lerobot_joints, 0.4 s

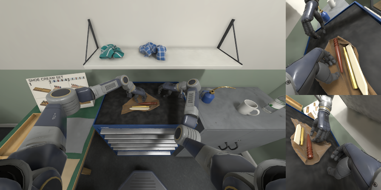R joints 1 47 21 59 40 -87 -72, 640 -149 1019, 18 29 -94, 50 80 34, 30, tips 15 24 124, 21 69 125, 4 69 125, -13 70 121, -28 72 109. L joints 17 80 -99 50 117 -51 -54, 605 20 978, -1 1 -100, -26 97 1, 30, tips 15 -24 124, 21 -69 125, 4 -69 125, -12 -70 122, -27 -71 109. Torso joints 687. Base. Head 0 46. Camera 116 0 1550, 70 0 -72, 0 -100 0
{"right_j1.pos": 1.0, "right_j2.pos": 46.6, "right_j3.pos": 20.9, "right_j4.pos": 59.4, "right_j5.pos": 39.7, "right_j6.pos": -86.9, "right_j7.pos": -72.1, "right_grip.pos": 32, "right_thumb_x.pos": 15.2, "right_thumb_y.pos": 23.8, "right_thumb_z.pos": 124.0, "right_index_x.pos": 20.9, "right_index_y.pos": 69.3, "right_index_z.pos": 125.2, "right_middle_x.pos": 3.9, "right_middle_y.pos": 69.0, "right_middle_z.pos": 125.0, "right_ring_x.pos": -12.6, "right_ring_y.pos": 69.7, "right_ring_z.pos": 121.5, "right_little_x.pos": -27.6, "right_little_y.pos": 71.5, "right_little_z.pos": 109.5, "left_j1.pos": 16.5, "left_j2.pos": 79.8, "left_j3.pos": -99.0, "left_j4.pos": 50.0, "left_j5.pos": 117.2, "left_j6.pos": -51.3, "left_j7.pos": -54.0, "left_grip.pos": 32, "left_thumb_x.pos": 14.9, "left_thumb_y.pos": -23.8, "left_thumb_z.pos": 124.2, "left_index_x.pos": 20.8, "left_index_y.pos": -68.9, "left_index_z.pos": 125.1, "left_middle_x.pos": 3.9, "left_middle_y.pos": -69.3, "left_middle_z.pos": 124.9, "left_ring_x.pos": -12.4, "left_ring_y.pos": -70.0, "left_ring_z.pos": 121.7, "left_little_x.pos": -27.3, "left_little_y.pos": -71.4, "left_little_z.pos": 109.4, "t1.pos": 687.3, "forward.pos": 0.0, "left.pos": 0.0, "turn_left.pos": 0.0, "pan.pos": 0.1, "tilt.pos": 45.7}

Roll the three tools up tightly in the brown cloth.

{"right_j1.pos": 1.0, "right_j2.pos": 46.6, "right_j3.pos": 20.9, "right_j4.pos": 59.4, "right_j5.pos": 39.7, "right_j6.pos": -86.9, "right_j7.pos": -72.1, "right_grip.pos": 32, "right_thumb_x.pos": 15.2, "right_thumb_y.pos": 23.8, "right_thumb_z.pos": 124.0, "right_index_x.pos": 21.0, "right_index_y.pos": 69.5, "right_index_z.pos": 124.9, "right_middle_x.pos": 3.8, "right_middle_y.pos": 69.5, "right_middle_z.pos": 125.0, "right_ring_x.pos": -12.9, "right_ring_y.pos": 70.0, "right_ring_z.pos": 121.4, "right_little_x.pos": -27.0, "right_little_y.pos": 71.5, "right_little_z.pos": 109.3, "left_j1.pos": 16.3, "left_j2.pos": 79.5, "left_j3.pos": -98.9, "left_j4.pos": 49.7, "left_j5.pos": 117.1, "left_j6.pos": -51.2, "left_j7.pos": -54.1, "left_grip.pos": 30, "left_thumb_x.pos": 14.9, "left_thumb_y.pos": -25.8, "left_thumb_z.pos": 124.2, "left_index_x.pos": 20.8, "left_index_y.pos": -67.9, "left_index_z.pos": 125.1, "left_middle_x.pos": 3.9, "left_middle_y.pos": -67.3, "left_middle_z.pos": 124.9, "left_ring_x.pos": -12.4, "left_ring_y.pos": -67.0, "left_ring_z.pos": 121.7, "left_little_x.pos": -27.3, "left_little_y.pos": -69.4, "left_little_z.pos": 109.4, "t1.pos": 687.3, "forward.pos": -0.1, "left.pos": 0.0, "turn_left.pos": 0.0, "pan.pos": 0.2, "tilt.pos": 45.7}
